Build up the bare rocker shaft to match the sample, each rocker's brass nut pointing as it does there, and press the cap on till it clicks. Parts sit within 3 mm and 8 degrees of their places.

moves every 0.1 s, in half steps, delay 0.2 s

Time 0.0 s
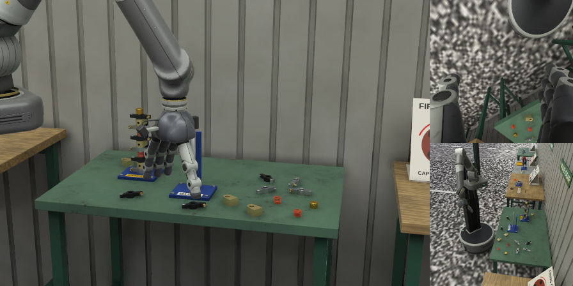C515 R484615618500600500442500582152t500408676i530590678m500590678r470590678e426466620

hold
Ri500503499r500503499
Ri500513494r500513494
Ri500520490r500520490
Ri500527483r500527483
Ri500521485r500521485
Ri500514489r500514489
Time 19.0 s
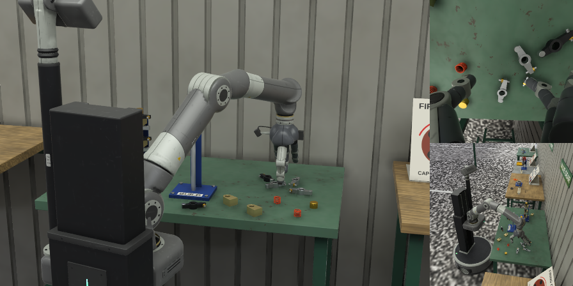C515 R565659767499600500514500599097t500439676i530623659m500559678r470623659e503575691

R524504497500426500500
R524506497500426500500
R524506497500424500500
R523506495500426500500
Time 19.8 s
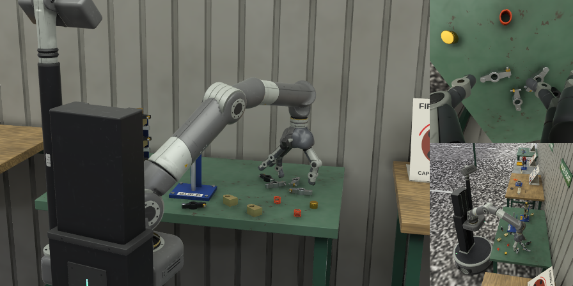C515 R576661765499600499416500554097t500439676i530623659m500559678r470623659e513582689

R510508499500484500500
hold
hold
hold
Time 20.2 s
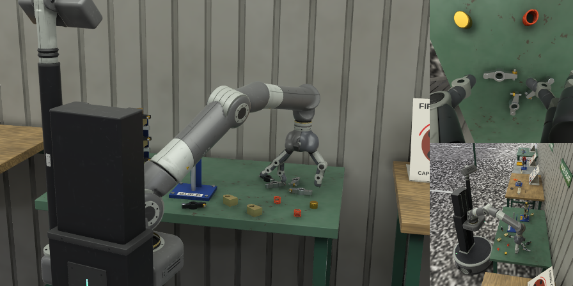C515 R579663765499600500407499536097t500439676i530623659m500559678r470623659e516585689

R500514503t500504500i500502498m500496500r500502498
R500528503t500505500m500495500
R501534501
R500530500m500495500
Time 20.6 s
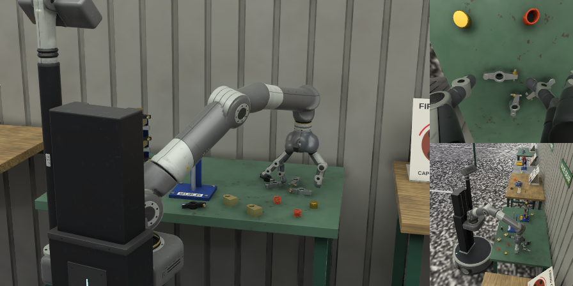C515 R579666765500600500407500537092t500441676i530622659m500556678r470622659e516586690

R500522500501500499500t500502500m500495500
R500514500t500502500m500495500
R500506500t500505500m500495500
Rt500505500m500495500
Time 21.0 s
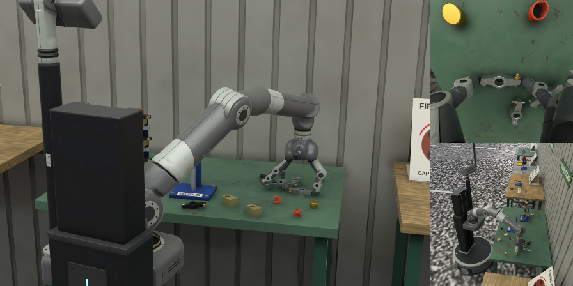C515 R579671765500600500407500537084t500443676i530622659m500551678r470622659e517586690

Rt500505500m500495500
Rt500501500m500495500
Rt500502500i500502498m500496499r500502498
Rt500506500i500499500m500492499r500499500
Rt500509499i500495504m500488498r500495504
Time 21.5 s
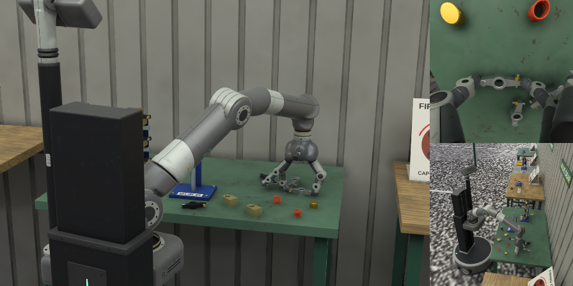C515 R579672765500600500407500537076t500447676i530622659m500547678r470622659e517586689

Ri500493505r500493505
R500496500t500509499i500494504m500487498r500494504
R496478501i500496503r500495504
R486456505r500497502
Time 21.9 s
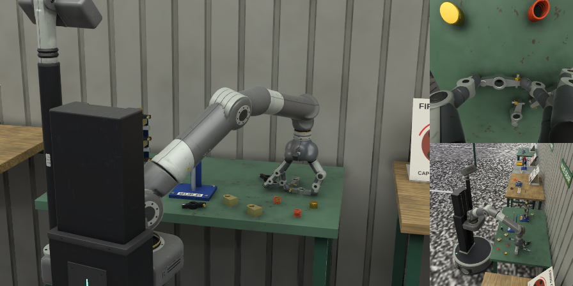C515 R579671765500600500407500537074t500448676i530611668m500546678r470614666e517586689

R463432512i500501499
R444416519499498499500r500500499
R430412521
R423416522
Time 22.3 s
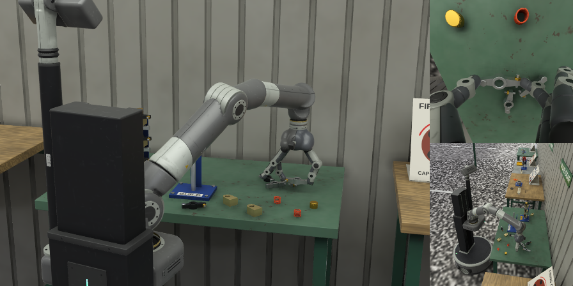C515 R573660767500600501407500536074t500448676i530607671m500546678r470606672e514582689

R418420520
R416422520
R413426517
R409428515
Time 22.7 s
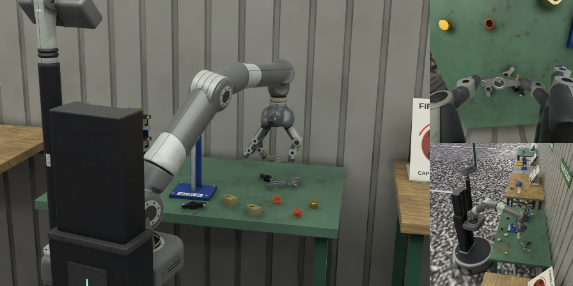C515 R554640772501600500407501536074t500448676i530603673m500546678r470602674e501571688

R406430513
R406432510
R405434505
R402438502
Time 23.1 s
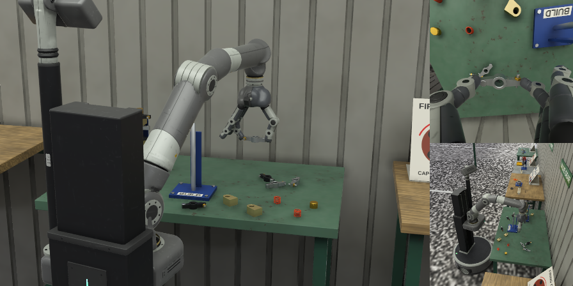C515 R533624775501600500407501536074t500448676i530603673m500546678r470602674e491564686

R398442498499498501500
R396446492499494501500
R396452484499492501500
R398462474499490501500
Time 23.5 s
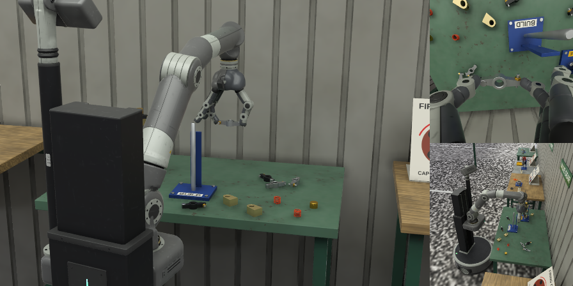C515 R514613775501600500406501535074t500448676i530603673m500546678r470602674e483560683

R407476463500486503500
R420488457500486503500
R444498456499490501500
R466506466500492500500
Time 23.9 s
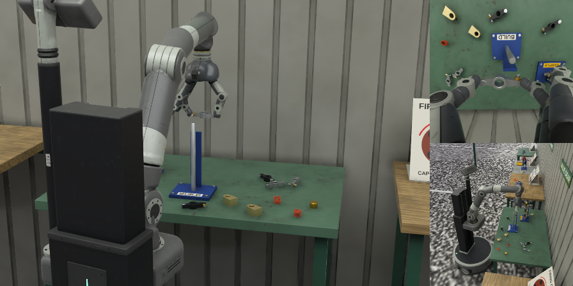C515 R492606769500600500403500526074t500448676i530603673m500546678r470602674e473553675

R487506482
R497500494499500501500
hold
hold
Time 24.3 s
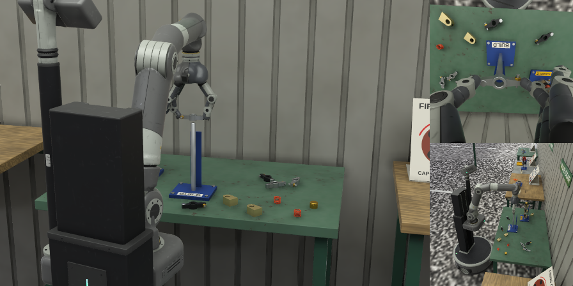C515 R486606763500600500402500522074t500448676i530603673m500546678r470602674e468549666

R501504499
R501510499
R501510499
R500508500
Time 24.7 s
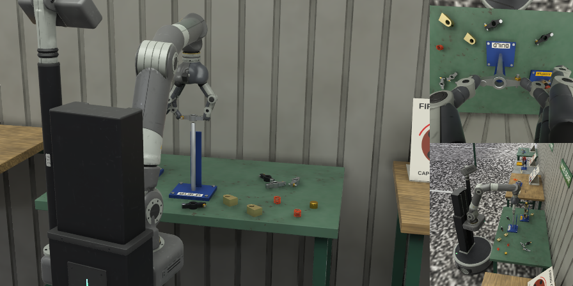C515 R486607763500600500402500522074t500448676i530603673m500546678r470602674e468549667

R500508500
R500510500
R499512499
R500514500
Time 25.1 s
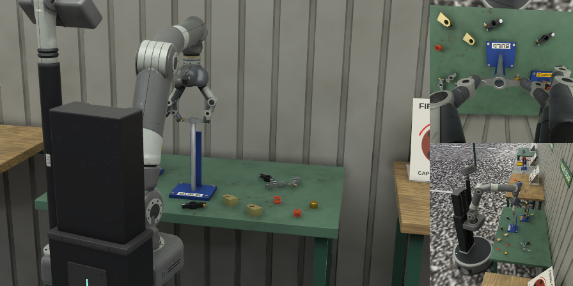C515 R486609763500600500402500522074t500448676i530603673m500546678r470602674e468549666

R500520500
R501528499501502499500
R500536497516502496500
R497542494531502493500
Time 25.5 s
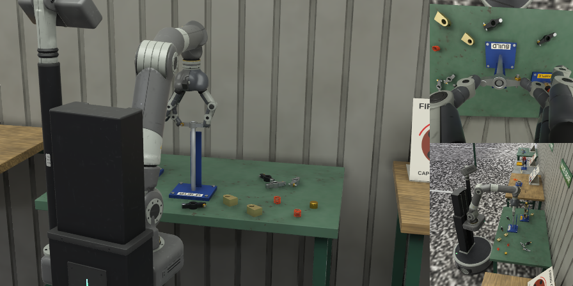C515 R486614763500600500402500522074t500448676i530603673m500546678r470602674e468549666

R498542491539502492500
R499544493540502491500
R499546493540502491500
R499546493540500491500
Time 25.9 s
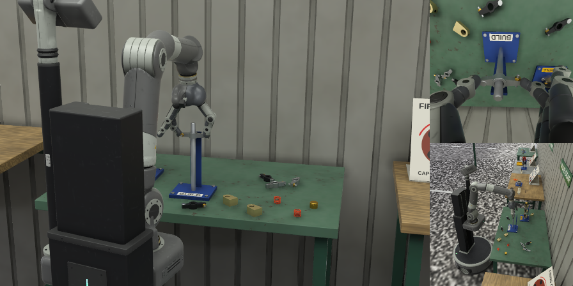C515 R486623762506598521403500524074t500449675i530603673m500546678r470602674e462546654

R500548494540500491500
R500550494537500490500
R499562496522500494500
R501578499509500498500
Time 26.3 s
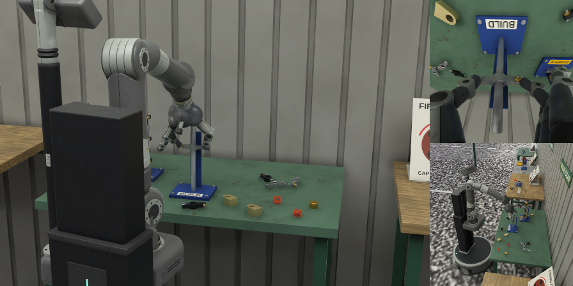C515 R485634762513587548403500525073t500449675i530603673m500546678r470602674e452544639

R503584500
R501578499
R500572500500500500500
R500566500
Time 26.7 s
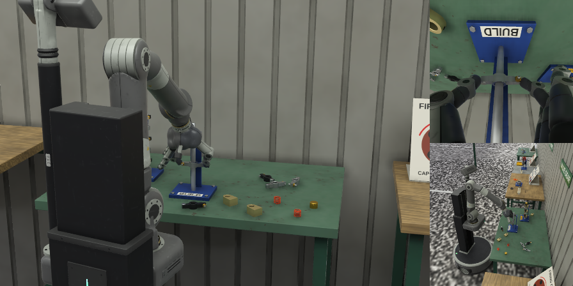C515 R485652761514583554403500525073t500449675i530603673m500546678r470602674e454544642

R501560499
R501554499
R500536500
R500516500
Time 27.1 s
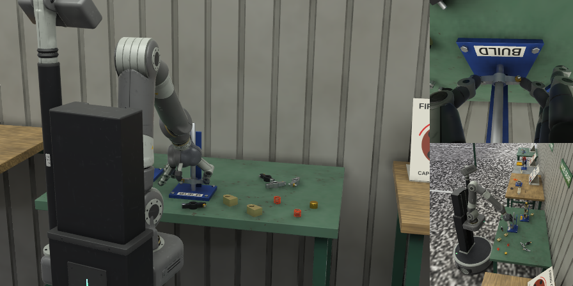C515 R486666761514583554403500525073t500449675i530603673m500546678r470602674e459545650

R500504500
R500502500
hold
hold
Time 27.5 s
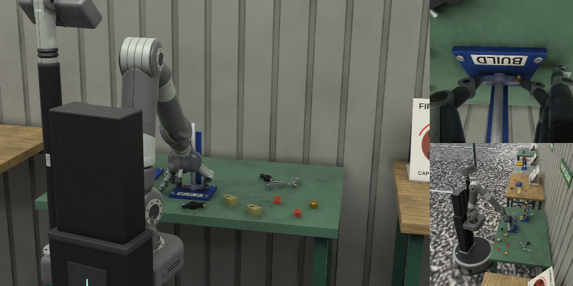C515 R485668761514583554403500525073t500449675i530603673m500546678r470602674e460545652

R500502500t500506500i500504498m500490499r500505497
Rt500502500i500501499m500497500r500502499
Rt500499500i500499500m500501500r500500501
Rt500498500i500499501m500502500r500499501
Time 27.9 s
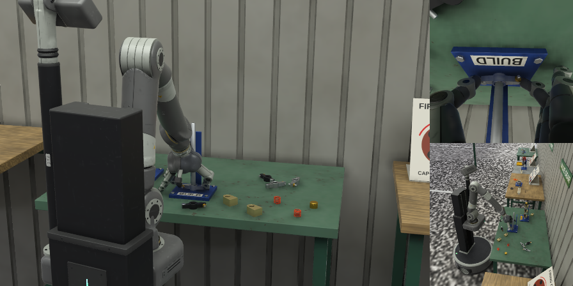C515 R485669761514583554403500525074t500449675i530605673m500546678r470603673e460545652

Rt500497500i500496502m500503500
Rt500496500m500504500
Rt500491500i500511493m500510500r500511493
Rt500493500i500516490m500509500r500516489
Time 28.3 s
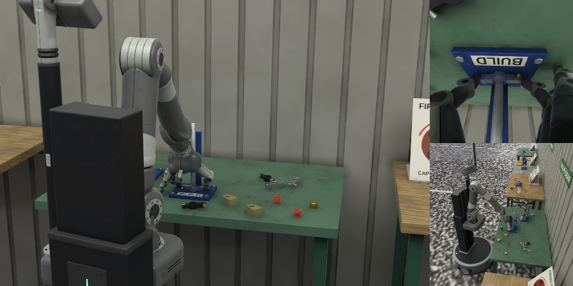C515 R485669761514583554403500525079t500447676i530601674m500549678r470602674e460545652

Ri500518487r500512492
R500496494t500508500i500514488m500492500r500514489
R496484484t500513500m500488500
R493472469494506503500i500508493m500488500
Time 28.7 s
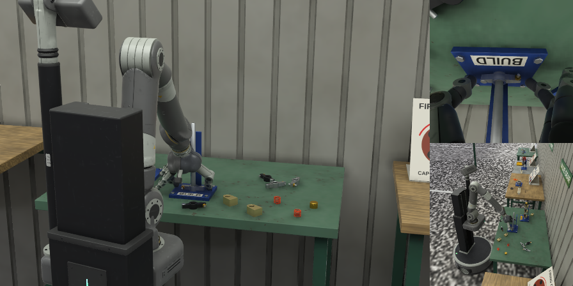C515 R486668761514583554403500525091t500441676i530617664m500556678r470618663e460545651

R491466443480520508500t500512500m500488500
R491468422470538511500t500511500m500488500e457496453
R494476408468556515500t500507500m500499500e457500461
R502486404469568517500i500502498m500495499r500498501
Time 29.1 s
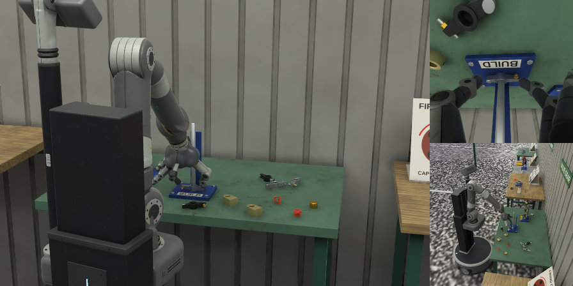C515 R484663752516588545406499535065t500454676i530622660m500542678r470625657e455544644

R509490408475572517500t500504500i500503497m500496500r500500499
R517492417481574517500t500502500i500502498m500497500r500501500
R525494429484574518500t500501500i500503497
R534494445488574519500t500501500m500498500
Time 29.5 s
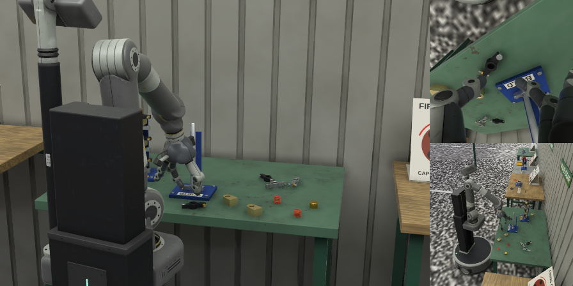C515 R484660731519596518435499576053t500460676i530621660m500536678r470623657e447545636

R541496465492576518500t500504499i500502498m500493499r500497503
R550496484494576517500t500501500i500504496m500500501r500500501
R559498508497576514500t500504500i500503497m500496500r500499501
R565500530499576511500t500501500i500505496m500502500r500501499
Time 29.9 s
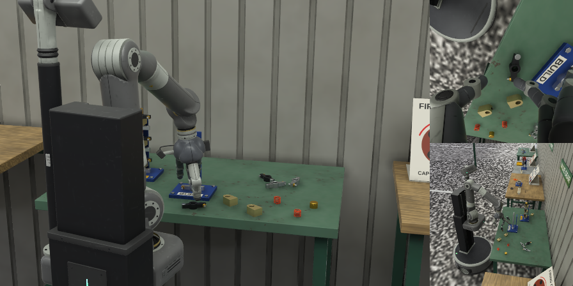C515 R492658720511599503487499599047t500462675i530620661m500532677r470624658e447545637

R568504549500576508500
R569508561501574507500r500504497
R566512567504568504500i500504496
R557514562504558502500i500503497r500502498
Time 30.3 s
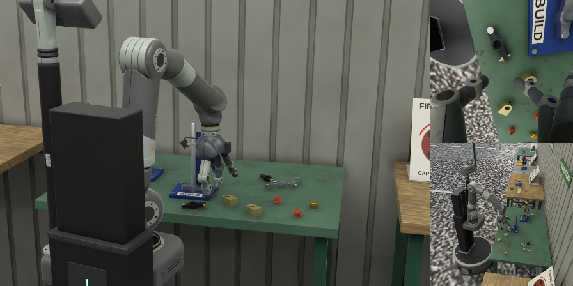C515 R506659728502600498544501590047t500464675i530622659m500534678r470622659e462545648

R540514550503542500500
R524512535501526499500
R509506516503512497500
R501502504
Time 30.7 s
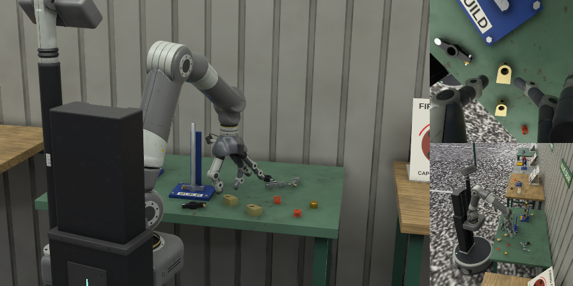C515 R517662740499600499576501566047t500463675i530622659m500534678r470625656e477549660

hold
hold
R497514500t500504500i500502498m500496500
R496530498
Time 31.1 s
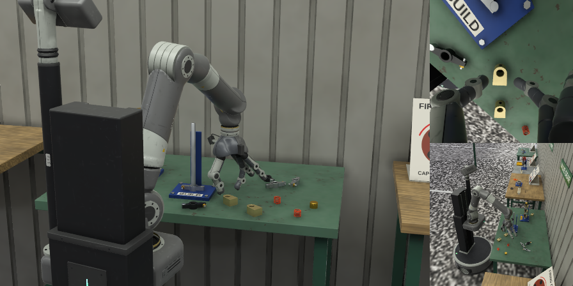C515 R518662741500600500578500563047t500463675i530622659m500534678r470625657e478550661

R497536500t500504500m500496500
R497532500t500504500i500503497m500496500
R499522499t500504500m500496500
R500514500t500504500m500496500
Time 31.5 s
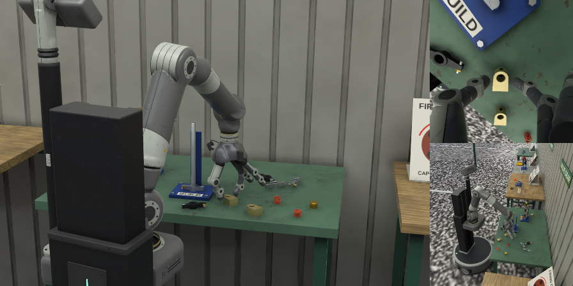C515 R517668741500600500577500563040t500467675i530621660m500530678r470625657e480551663

R500506500t500504500m500496500
Rt500504500m500496500
Rt500504500m500496500
R500500500t500504500m500496500
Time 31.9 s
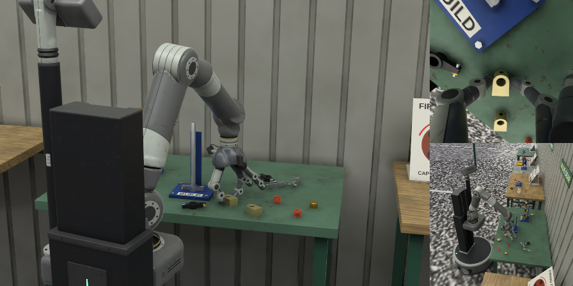C515 R517671741500600500577500563030t500472675i530621661m500525678r470625657e481551664

Rt500501500m500497499r500499501
Rt500504498i500501499m500492497r500494505
Rt500508497i500496503m500486495r500493506
Ri500493505r500493506
R499496499t500509498i500493505r500492506
R497476494500496500500i500496503m500487496r500492506
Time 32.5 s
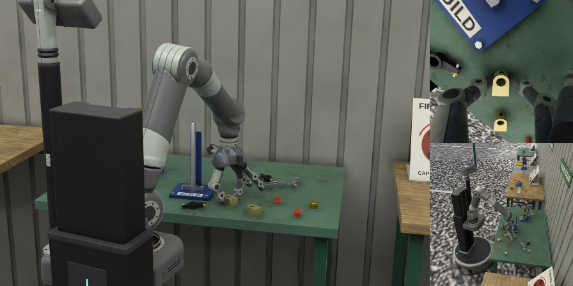C515 R517671741500600500577500563026t500474675i530618663m500523677r470620661e481551664

R495448488500488500500r500492506
R487420477500476500500i500501499r500492505
R479400465499464501500r500492505
R474390459499452501500
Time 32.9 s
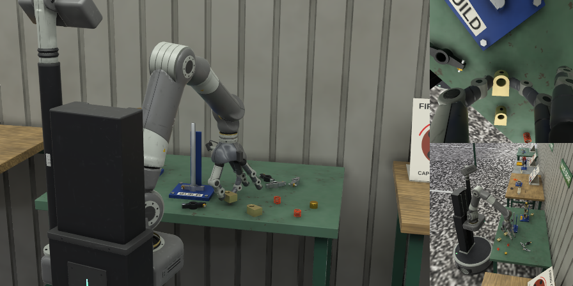C515 R516666740501600500575499567025t500474675i530608670m500523677r470612668e478550661

R469388460499444501500r500494503
R468388467499438501500
R467390476499432501500t500508497i500504497r500495502
R468394489497428500500r500495502
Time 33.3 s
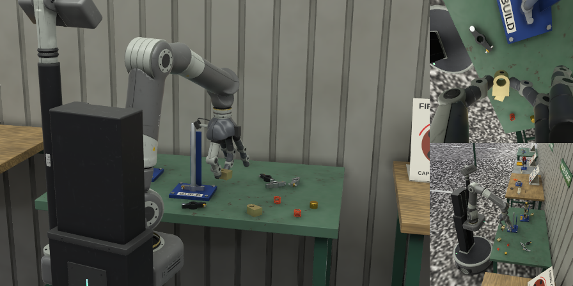C515 R510639731500600501542499591025t500474676i530604673m500523678r470602673e460545646

R469398501497426500500
R468408518496424501500r500496502
R469418534496422501500
R469432552499420501500
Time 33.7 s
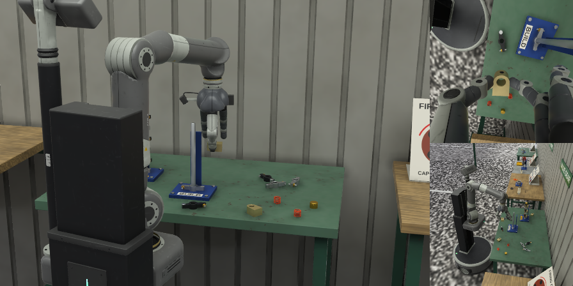C515 R503619729501600501495499600025t500474675i530602674m500523678r470597675e454544642

R469446566499420501500
R468464581499422501500
R466482590500424500500
R466502593500428500500e558518569
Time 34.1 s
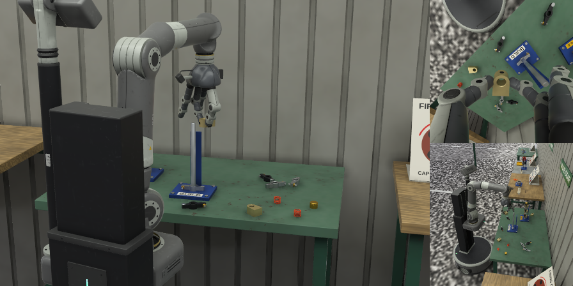C515 R497603739500600500439500579025t500474675i530602674m500523678r470594677e460545648

R465516586500434500500e553522568
R476522565500450500500
R480520543503466500500
R489510521503484500500
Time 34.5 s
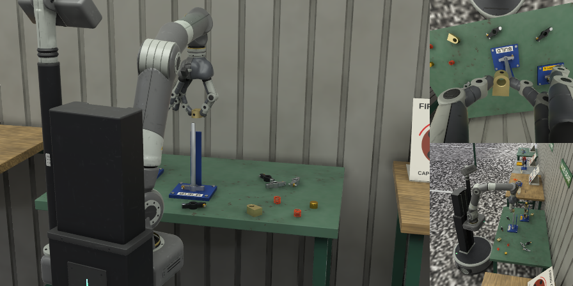C515 R490602758500600499407500536025t500474675i530602674m500523678r470594677e472549663

R498502507
hold
hold
R503506497503500500500
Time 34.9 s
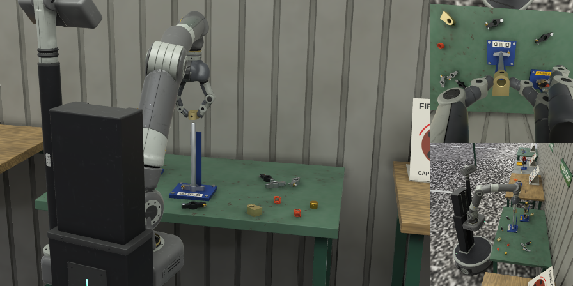C515 R487605764500600500402500521025t500474675i530602674m500523678r470594677e474551668

R503514497504500502500
R500512497504500502500
R499510499
R500508500
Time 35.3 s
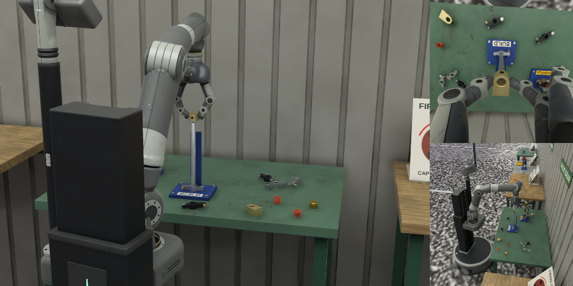C515 R487607764500600501402499521025t500474675i530602674m500523678r470594677e474550666

R500510500
R500512500
R500514500
R501520499
